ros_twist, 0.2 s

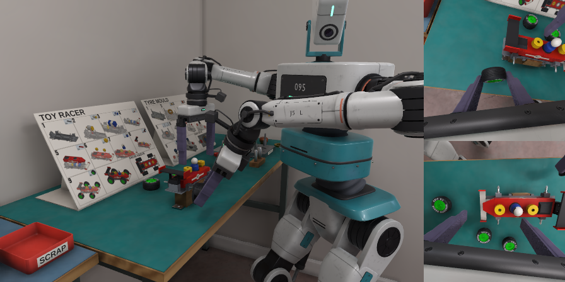R 420 -150 118, 0 0 -100, 87 50 0, 128. L 483 63 80, 29 -47 -83, -58 -78 24, 56. Base. Camera 765 764 392, -39 -89 -22, -92 40 1

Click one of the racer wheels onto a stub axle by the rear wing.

right_twist: {linear: {x: 0.000, y: 0.000, z: 0.000}, angular: {x: 0.00, y: 0.00, z: 0.00}}
right_gripper: {position: 0.128}
left_twist: {linear: {x: -0.073, y: -0.114, z: -0.010}, angular: {x: 0.49, y: -0.61, z: -0.79}}
left_gripper: {position: 0.046}
cmd_vel: {linear: {x: 0.000, y: 0.000}, angular: {z: 0.00}}
